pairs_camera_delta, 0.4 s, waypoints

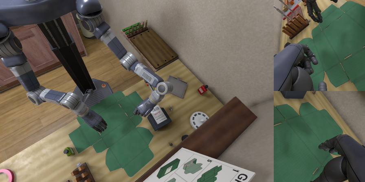R -235 182 827, -8 42 90, 84 52 -17, 96, tips 15 -10 123, 21 99 126, 4 104 125, -12 105 122, -28 103 103. L 28 121 843, -8 42 90, 79 -53 31, 26, tips 16 -18 107, 17 -74 108, 6 -44 75, -10 -40 66, -21 -39 60. Base. Camera 953, 7 -42 -90

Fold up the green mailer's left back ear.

R: position x=-3 y=+15 z=+33 rotation rx=-0.1 ry=+0.1 rz=+0.0 grip=-1 thumb thumb_x=+0 thumb_y=+0 thumb_z=+0 index index_x=+0 index_y=+4 index_z=-2 middle middle_x=+0 middle_y=+0 middle_z=+0 ring ring_x=+0 ring_y=+1 ring_z=+0 little little_x=+0 little_y=+0 little_z=+0 | L: position x=-1 y=+10 z=+19 rotation rx=-0.1 ry=+0.0 rz=+0.0 grip=-5 thumb thumb_x=+0 thumb_y=-3 thumb_z=-1 index index_x=+1 index_y=+4 index_z=-1 middle middle_x=+0 middle_y=+0 middle_z=-1 ring ring_x=+0 ring_y=-1 ring_z=-1 little little_x=+0 little_y=+0 little_z=-1 | base forward=+0 left=+0 turn_left=+0.0
